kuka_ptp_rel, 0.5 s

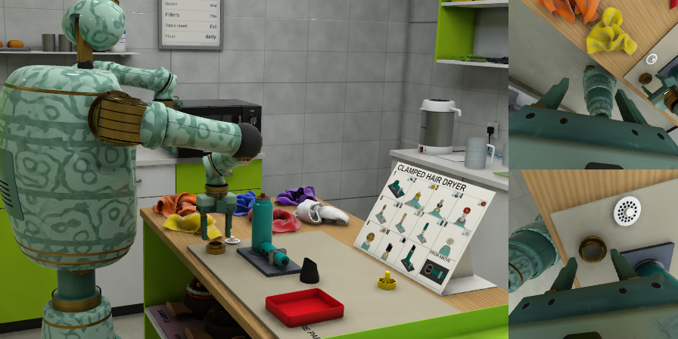R joints 83 7 -110 84 -122 81 -23, 421 1 66, 0 -1 -100, 99 -17 0, 62. L joints 116 62 -109 123 132 -104 107, 376 271 286, 0 0 -100, 26 -96 0, 86. Torso joints 423. Base. Camera -486 -1582 647, 54 82 -21, 84 -54 3

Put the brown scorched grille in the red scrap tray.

R: PTP_REL {A1 13.04, A2 4.90, A3 4.43, A4 7.08, A5 7.40, A6 8.88, A7 -5.31}
R: GRIP(39.3)
